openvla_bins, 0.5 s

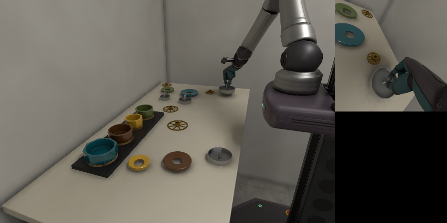R 361 -162 1304, 4 91 42, -29 -39 87, 0, tips 15 36 124, 16 57 125, 6 45 63, -10 43 56, -22 42 51. Base. Camera 490, -5 -90 -42

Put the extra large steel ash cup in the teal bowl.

97 139 100 127 120 124 0 128 128 128 128 128 128 128 128 128 128 128 128 128 128 128 128 128 128
